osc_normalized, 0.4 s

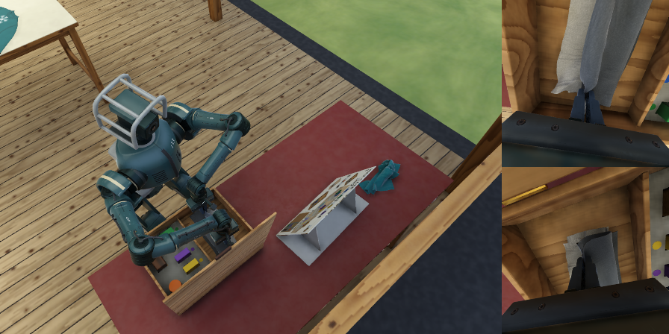R 474 -111 51, 1 1 -100, -41 -91 -1, 3. L 303 -39 49, 0 0 -100, -41 -91 0, 5. Base. Camera 909 -561 1485, -31 48 -82, 86 50 -3

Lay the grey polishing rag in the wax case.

[0.004, 0.011, -0.061, 0.000, 0.000, 0.000, 0.99, 0.003, 0.009, -0.058, 0.000, 0.000, 0.000, 0.94, 0.000, 0.000, 0.000]
